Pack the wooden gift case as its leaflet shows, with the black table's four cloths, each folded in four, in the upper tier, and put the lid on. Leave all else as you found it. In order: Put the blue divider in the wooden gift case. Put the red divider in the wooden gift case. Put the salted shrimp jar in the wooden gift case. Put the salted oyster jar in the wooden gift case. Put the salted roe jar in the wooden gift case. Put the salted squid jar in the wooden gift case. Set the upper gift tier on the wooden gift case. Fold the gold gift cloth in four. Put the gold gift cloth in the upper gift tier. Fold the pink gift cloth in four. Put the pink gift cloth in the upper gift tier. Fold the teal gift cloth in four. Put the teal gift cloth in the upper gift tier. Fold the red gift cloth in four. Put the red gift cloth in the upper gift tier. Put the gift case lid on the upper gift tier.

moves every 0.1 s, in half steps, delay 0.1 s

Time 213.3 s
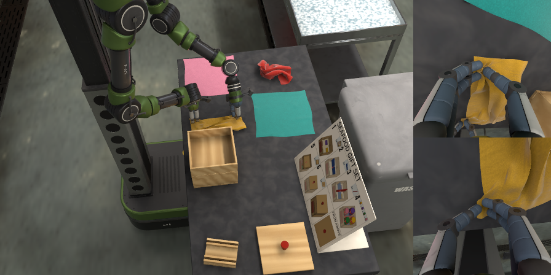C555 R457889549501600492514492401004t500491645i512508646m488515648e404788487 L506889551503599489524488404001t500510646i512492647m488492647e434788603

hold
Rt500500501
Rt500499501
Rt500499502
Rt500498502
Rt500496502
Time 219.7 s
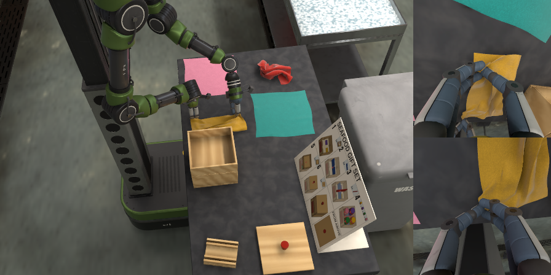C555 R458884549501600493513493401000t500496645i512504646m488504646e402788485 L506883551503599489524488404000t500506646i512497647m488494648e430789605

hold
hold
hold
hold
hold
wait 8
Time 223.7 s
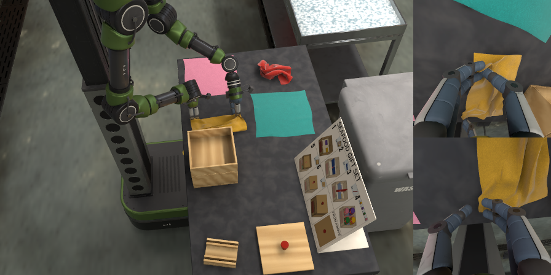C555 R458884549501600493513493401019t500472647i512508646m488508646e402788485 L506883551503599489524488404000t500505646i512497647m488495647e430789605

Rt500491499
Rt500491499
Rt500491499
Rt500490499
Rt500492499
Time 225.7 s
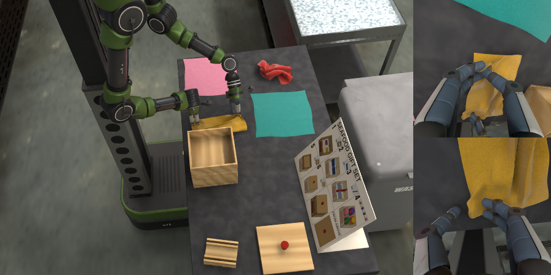C555 R458889544501600496511496401039t500452645i512508646m488508646e399787487 L506883551503599489524488404000t500505646i512497646m488495647e430789605

hold
Rt500498501
hold
Rt500497501
Rt500508500
Rt500512500
Rt500512500
Rt500510500
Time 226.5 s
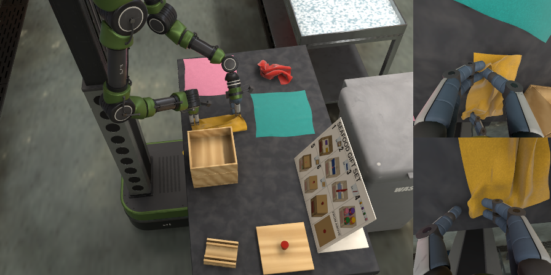C555 R458889544501600496511496401036t500455646i512508646m488508646e399787487 L506883551503599489524488404000t500505646i512497646m488495647e430789605

hold
Rt500506500
Rt500507499
Rt500508499
Rt500508499
Rt500507499
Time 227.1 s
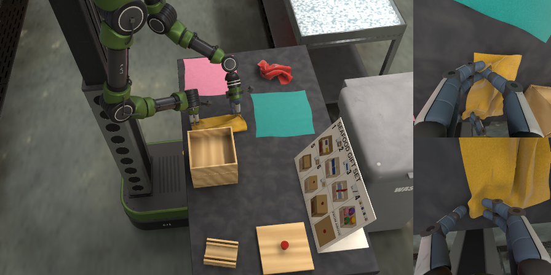C555 R458889545501600496511496401028t500463646i512508646m488508646e399787487 L506883551503599489524488404000t500505646i512497646m488495647e430789605

Rt500507499
Rt500507499
Rt500507499
Rt500506499
Rt500506499
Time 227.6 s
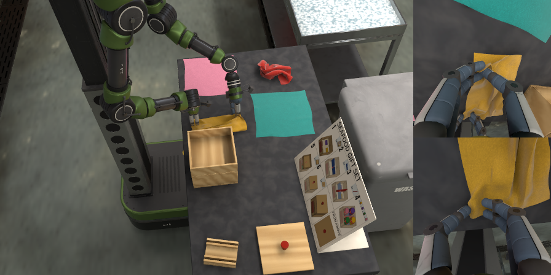C555 R458889544501600496511496401019t500471644i512508646m488508646e399787487 L506883551503599489524488404000t500505646i512497646m488495647e430789605

Rt500506499
hold
hold
hold
hold
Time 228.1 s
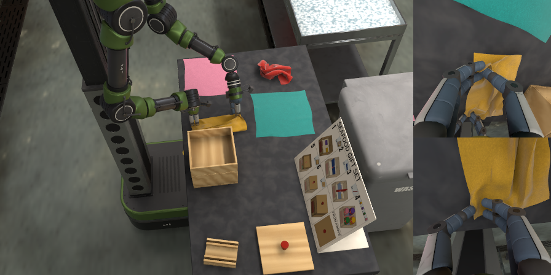C555 R458889544501600495511495401011t500480643i512507646m488507646e400787487 L506883551503599489524488404000t500505646i512497646m488495647e430789605

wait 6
Rt500497503i500498501m500499501
Rt500500503i500496501m500496501
Ri500496500
Rt500504501i500494500m500494500
Rt500505500i500495499m500495499
Rt500506500
R499504497500500500500t500506500
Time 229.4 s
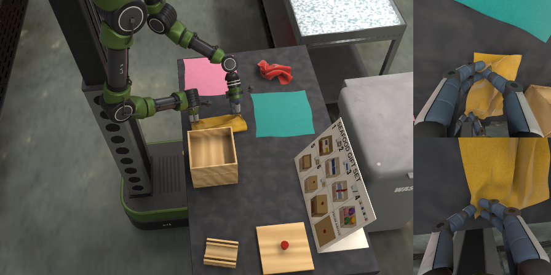C555 R458889544501600496511496401006t500480646i512503647m488503647e399787487 L506883551503599489524488404000t500505646i512497646m488495647e430789605

Rt500506500i500499500m500499500
Rt500507499
Rt500507499
Rt500507499
Rt500507499
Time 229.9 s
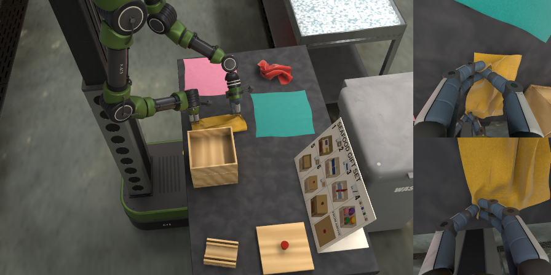C555 R458889545500600496511496401000t500486647i512501647m488501647e399787487 L506883551503599489524488404000t500505646i512497646m488495647e430789605

Rt500508499
Rt500508499
Rt500509498
Rt500509496i500494498m500494498
R498504495t500517491i500488494m500488494
R498500495t500524487i500483491m500482491 L501496498500502500500
R497492497t500524487i500483490m500482490 L501492496502504501500
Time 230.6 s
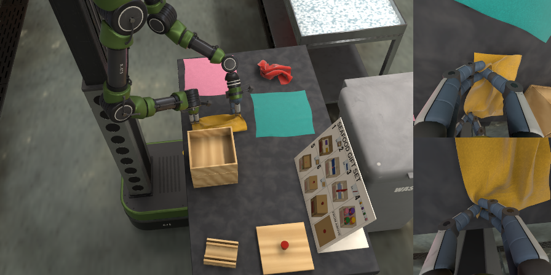C555 R458889545500600496511496401000t500489646i512501647m488502647e399787487 L506883551503599489524488404000t500505646i512497646m488495647e430789605

R499478497500500500500t500522488 L504484495504506501500
R499468497502500501500 L506478496506508500500
R501460498 L507472494508510501500
R501456498504500500500 L507470494510510502500
R501454498 L507470492510510502500
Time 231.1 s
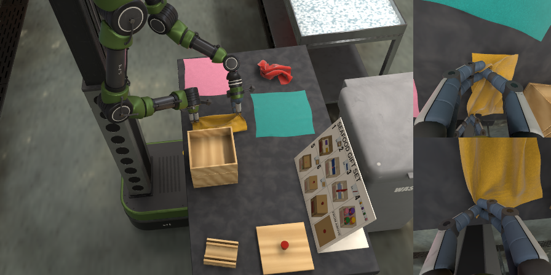C555 R458885544500600497511497401000t500491645i512500646m488501647e397787486 L507881550502600491521491403000t500505646i512497646m488495647e431789604

R499454497 L507470492510510502500
R500454496502500501500 L507468492508510501500
R500450496 L508462490508510501500
R499444491502500501500 L509452488506508502500
R500436487502500501500 L507442486
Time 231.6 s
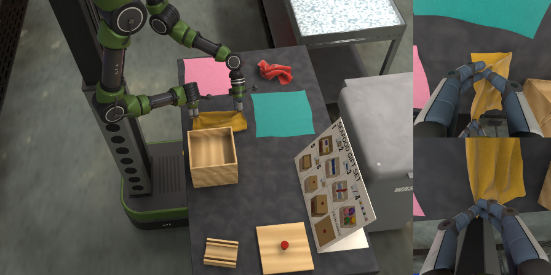C555 R458875543500600499511499401000t500491645i512500646m488501647e392785484 L509874548500600498513498401000t500505646i512497646m488495647e433788602

R502430484 L508432484
R501426481 L506426483
R501426481 L507424481
R501424481 L509424482
R501424481 L509422480
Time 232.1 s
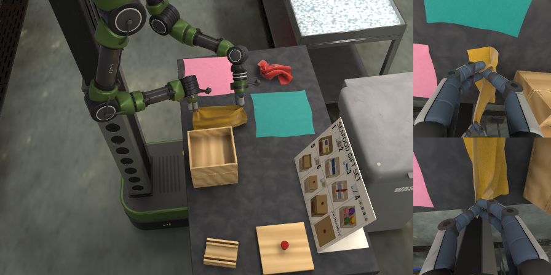C555 R459860540500600500510500401000t500491645i512500646m488501647e386782485 L511860545500600500511500401000t500505646i512497646m488495647e433788601

R503424480 L511422481
R501424479 L511422481
R501424481 L511422481
R499424480 L509420480
R501424481 L509422482
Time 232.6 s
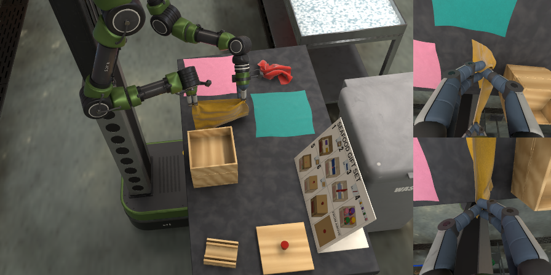C555 R460844535500600500510500401000t500491645i512500646m488501647e381781487 L512844541499600500511500401000t500505646i512497646m488495647e435788600

R499428480 L510424484
R498434482 L510432484
R498450489 L509446488
R496466492 L507462492501500498500
R495482496 L506478496
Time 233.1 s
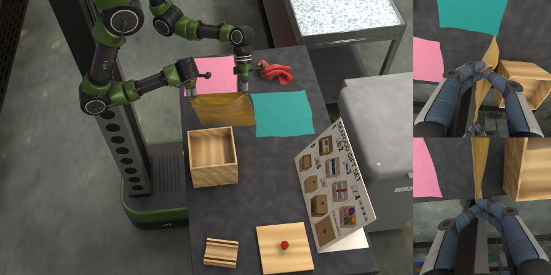C555 R461830531501600500510500401000t500491645i512500646m488501647e379781491 L514830537499600500510500401000t500505646i512497646m488495647e438786597

hold
hold
hold
hold
hold
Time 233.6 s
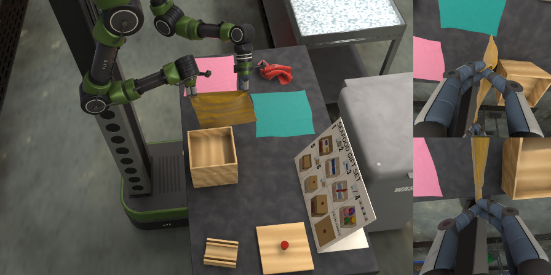C555 R461826530500600500510500401000t500491645i512500646m488501647e380781492 L514827536499600500510500401000t500505646i512497646m488495647e439786596

hold
hold
hold
hold
hold
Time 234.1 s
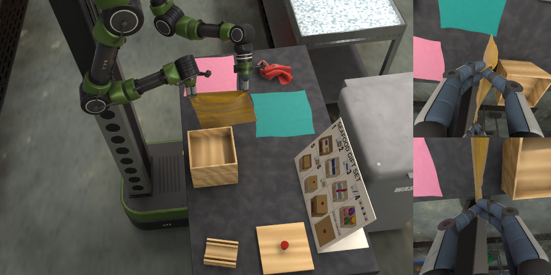C555 R461826530500600500510500401000t500491645i512500646m488501647e380781492 L514827536499600500510500401000t500505646i512497646m488495647e439786596

hold
hold
hold
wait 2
R494502500 L503502499
R494502498 L501506496
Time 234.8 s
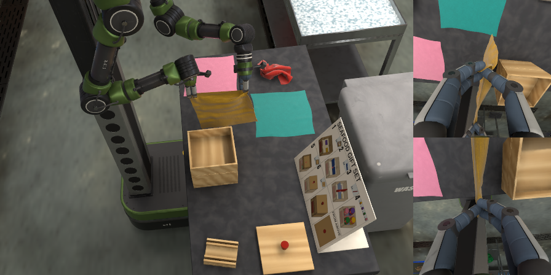C555 R461826530500600500510500401000t500491645i512500646m488501647e380781492 L514827536499600500510500401000t500505646i512497646m488495647e439786596

R494504493 L501514492
R494504487 L500520487
R495506483 L500528483
R496506482 L501530481
R496506482 L499532480
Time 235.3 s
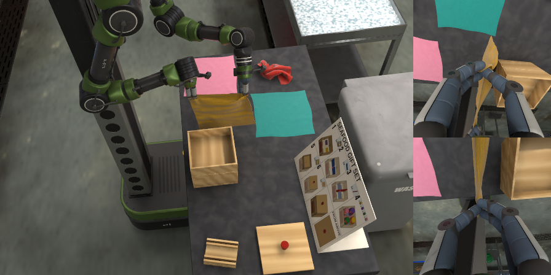C555 R461827529500600500510500401000t500491645i512500646m488501647e379780494 L514829534499600500510500401000t500505646i512497646m488495647e439786596

R494506483 L499532480
R495508485499500502500 L497534484499500497500
R495510492 L498532489
R493514502 L497530501
R491518512 L498528512
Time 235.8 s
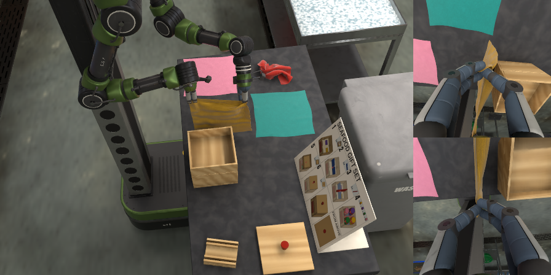C555 R461828525500600500510500401000t500491645i512500646m488501647e378780498 L513837530500600500510500401000t500505646i512497646m488495647e439785595

R488522521 L495528524
R487524529 L495528530
R488528534 L494528534
R487530536 L495528537
R488532538 L494532538
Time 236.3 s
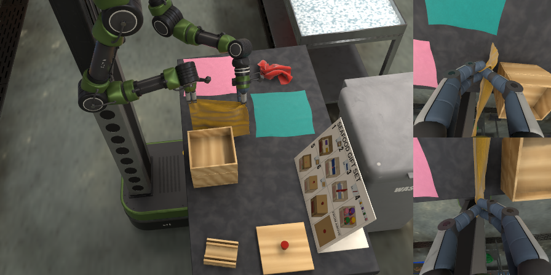C555 R460832528500600500510500401000t500491645i512500646m488501647e378780493 L512842533500600500510500401000t500505646i512497646m488495647e437787597

R487532540 L496534539
R487534540 L496534539
R487534540 L496534539
R487534540 L496534541
R489534541 L496534541
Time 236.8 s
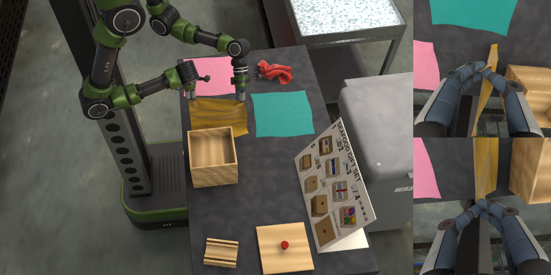C555 R459839537500600499510500401000t500491645i512500646m488501647e382781485 L511849542500600500510500401000t500505646i512497646m488495647e433788601

R487536540 L496536541
R487536540 L496536541
R487534540 L496534539
R487534540 L496534539
R487534540 L496534539
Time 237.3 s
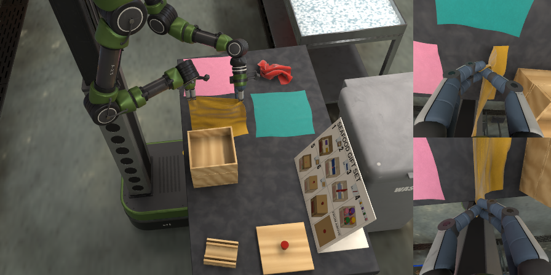C555 R458847545500600499510500401000t500491645i512500646m488501647e388782480 L510857550500600500510500401000t500505646i512497646m488495647e431789604

R488534538 L496534541
R488534538 L496534541
R487534540 L496534539
R487536540 L496536539
R487536540 L496536539
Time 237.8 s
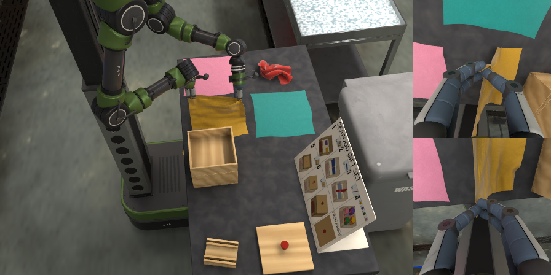C555 R457853552500600500510500401000t500491645i512500646m488501647e395784479 L509863557500600500510500401000t500505646i512497646m488494647e428790606

R487534540 L496534541
R487534540 L496534539
R488532538 L496532539
R488530534 L498530535
R490524526 L498524529
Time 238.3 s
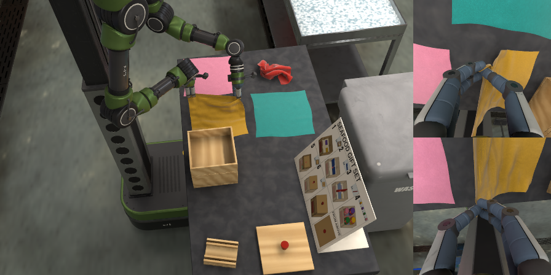C555 R456860560500600500510500401000t500491645i512500646m488501647e403787480 L508871565500600500510500401000t500505646i512497646m488494647e427790608

R491518520 L499516519
L500508511
hold
hold
hold
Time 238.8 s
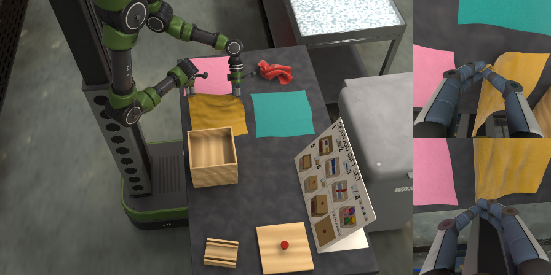C555 R455865565500600500510500401000t500491645i512500646m488501647e406788481 L507875570500600500510500401000t500505646i512497646m488494647e427790609

R494500504 L502502505
R495502509 L501502509
R494502517 L500502517
R493502525 L500502523
R492502529 L500502530
R490502533 L498502533
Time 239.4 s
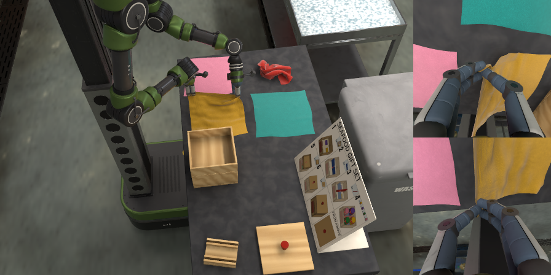C555 R455865567500600500510500401000t500491645i512500646m488501647e407788482 L507875572500600500510500401000t500505646i512497646m488494647e426790609

R492502533 L500502536
R493502536 L500502534
R492502533 L501504532
R493502531 L500504530
R494502523 L499502525501498498500
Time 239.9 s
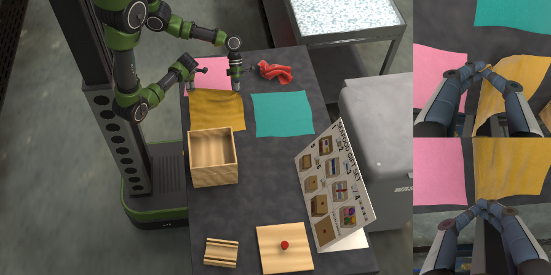C555 R455865573500600500510500401000t500491645i512500646m488501647e411789486 L507875579500600500510500401000t500505646i512497646m488494647e425791610

R494502517 L500500517
R495500509502498501500 L501500509
R494500504
hold
L502500501501500498500
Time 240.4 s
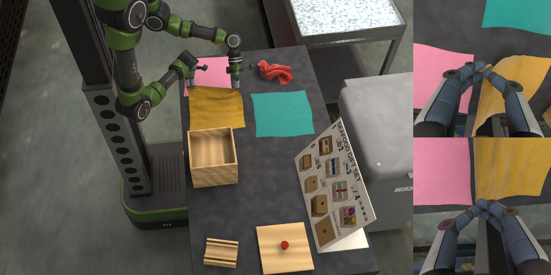C555 R454865577500600500510500401000t500491645i512500646m488501647e413790488 L506876583500600500511500401000t500505646i512497646m488494647e424791611

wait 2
R495500496 L504500495
R496500488 L504500489
R498502476 L505500474
R499502463 L505500463
R500502453 L507500452
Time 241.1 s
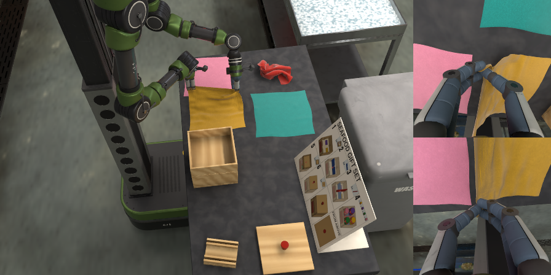C555 R455866576500600500511501401000t500491645i512500646m488501647e412790487 L506876581500600500511500401000t500505646i512497646m488494647e424791611

R500502447498500499500 L507500447
R501502445 L507500445
R501504445 L507502445
R500506447 L509506448
R502510449 L507508452
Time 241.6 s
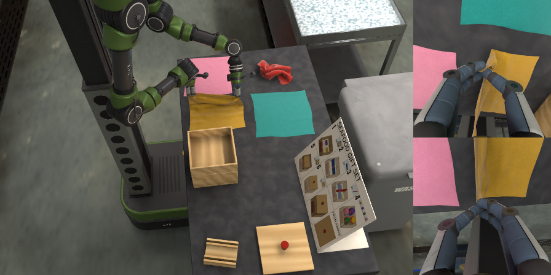C555 R456866565500600500510500401000t500491645i512500646m488501647e406788482 L507876570500600500510500401000t500505646i512497646m488494647e427790608

R501516456 L508514456
R500522460 L506518460
R499526461 L508524462
R499526463 L507524464
R500528464 L506526466
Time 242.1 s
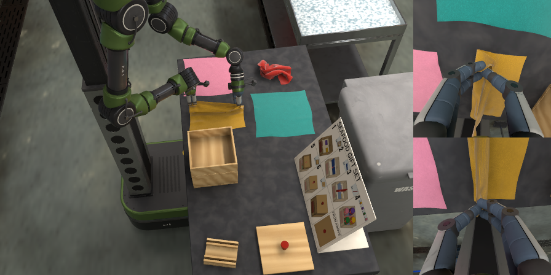C555 R456869556500600500510500401000t500491645i512500646m488501647e400786481 L508879561500600500510500401000t500505646i512497646m488494647e432789605

R500528466 L506526466
R500528466 L506526466
R499528468 L507524469
R498528470 L505518474
R498528471 L504512482
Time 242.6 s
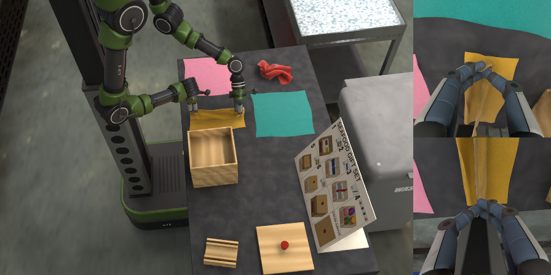C555 R457875548500600500510500401000t500491645i512500646m488501647e396786483 L509885554500600500510500401000t500505646i512497646m488494647e438787601

R496526475 L502508490
R498526478 L501504492
R499526478
R499526478 L501500496
R499526478 L501502496500500500500
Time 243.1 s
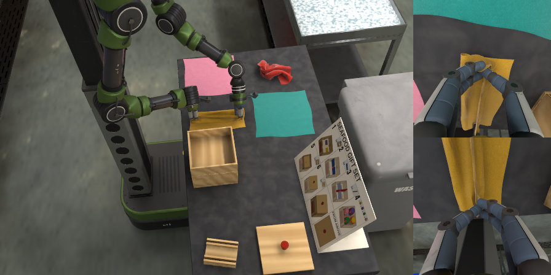C555 R458880543500600500511500401000t500491645i512500646m488501647e394785485 L509887551500600500511500401000t500505646i512497646m488494647e441786599

R499528480 L501502496
R501526481 L500502496
R500524483
R499518485 L501500498
R498514489
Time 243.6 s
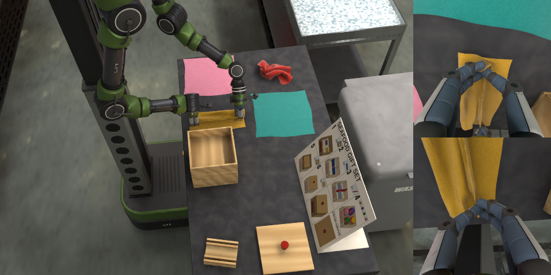C555 R458885539500600500511500401000t500491645i512500646m488501647e393786489 L509887550500600500510500401000t500505646i512497646m488494647e442785598

hold
hold
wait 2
R497498503 L499498502
R495494507 L498496506
R494488515 L498492512
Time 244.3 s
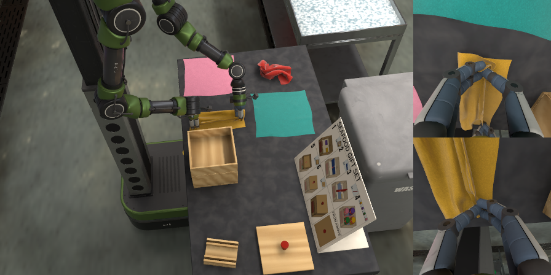C555 R458887537500600500511500401000t500491645i512500646m488501647e393786490 L510888549500600500510500401000t500505646i512497646m488494647e442785598

R494482521 L498488518
R494476528 L496484522
R493472530 L495482524
R493470531 L495482524
R493470531 L495482526
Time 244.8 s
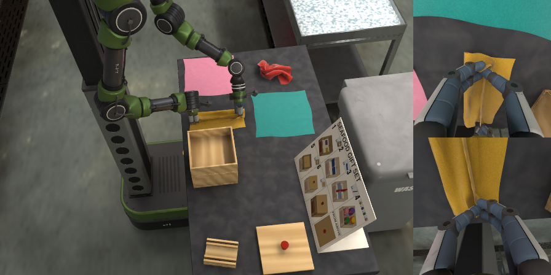C555 R458884541500600500511500401000t500491645i512500646m488501647e394786487 L509886552500600500510500401000t500505646i512497646m488494647e438787601

R495470532 L495482524
R495470532 L495482524
R495470532 L495484524
R492472533 L495484526
R493478536 L494488528
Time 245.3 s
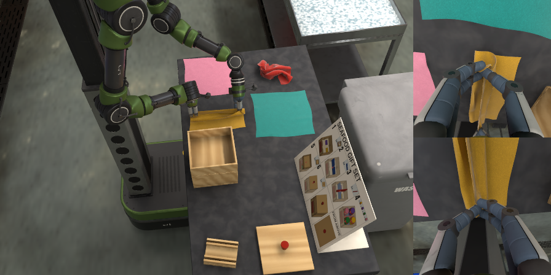C555 R457878547500600499511499401000t500491645i512500646m488501647e397786483 L509882557500600500510500401000t500505646i512497646m488494647e434788604

R492486538 L493492530
R492492540 L495496530
R492498540 L494500534
R493502542 L494502534
R493504542 L496502535
